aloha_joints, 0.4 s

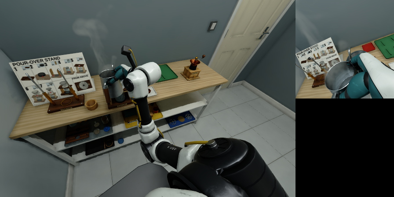R joints 30 0 133 16 -98 68, 525 -148 318, 44 74 -50, 84 -54 -6, 82, tips 13 -3 125, 21 95 127, 4 93 126, -14 92 122, -27 94 108. Torso joints 329. Base. Head -35 44. Camera 83 -49 630, 55 -41 -73, -57 -82 3
[0.532, -0.002, 2.329, 0.274, -1.710, 1.186, 0.85, 0.013, -0.003, 0.125, 0.021, 0.095, 0.127, 0.004, 0.093, 0.126, -0.014, 0.092, 0.122, -0.027, 0.094, 0.108, 0.329, 0.000, 0.000, 0.000, -0.606, 0.770]

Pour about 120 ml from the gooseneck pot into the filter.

[0.452, 0.042, 2.314, 0.377, -1.619, 1.156, 0.69, 0.017, 0.030, 0.126, 0.021, 0.084, 0.129, 0.004, 0.080, 0.124, -0.013, 0.086, 0.123, -0.028, 0.095, 0.107, 0.329, 0.000, 0.000, 0.000, -0.604, 0.771]
